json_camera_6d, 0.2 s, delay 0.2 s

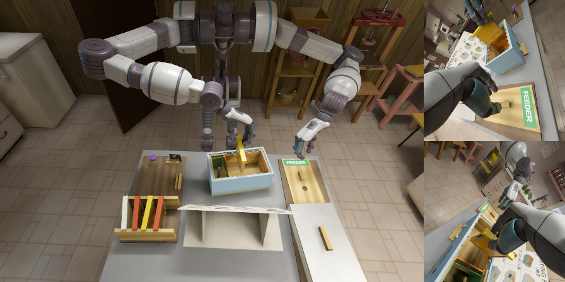R 121 -1 975, 4 86 51, 99 -11 9, 14, tips 22 40 154, 29 76 155, 6 75 155. L 430 52 1046, 14 82 56, 88 -37 31, 31, tips 21 -32 153, 30 -84 155, 6 -84 154. Base. Camera 954, 0 -68 -73
{"right": {"position": [0.121, -0.001, 0.975], "rotation": [-0.136, -0.504, 0.853, 0.990, -0.107, 0.094], "gripper": 0.014, "thumb": [0.022, 0.040, 0.154], "index": [0.029, 0.076, 0.155], "middle": [0.006, 0.075, 0.155]}, "left": {"position": [0.430, 0.052, 1.046], "rotation": [-0.461, -0.444, 0.768, 0.876, -0.367, 0.313], "gripper": 0.031, "thumb": [0.021, -0.032, 0.153], "index": [0.030, -0.084, 0.155], "middle": [0.006, -0.084, 0.154]}, "base": [0.000, 0.000, 0.000]}

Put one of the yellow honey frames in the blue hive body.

{"right": {"position": [0.121, 0.010, 0.986], "rotation": [-0.174, -0.493, 0.852, 0.983, -0.135, 0.122], "gripper": 0.000, "thumb": [0.022, 0.055, 0.150], "index": [0.030, 0.069, 0.153], "middle": [0.006, 0.068, 0.151]}, "left": {"position": [0.430, 0.052, 1.046], "rotation": [-0.461, -0.444, 0.768, 0.876, -0.368, 0.313], "gripper": 0.031, "thumb": [0.022, -0.032, 0.153], "index": [0.030, -0.083, 0.155], "middle": [0.006, -0.084, 0.154]}, "base": [0.000, 0.000, 0.000]}
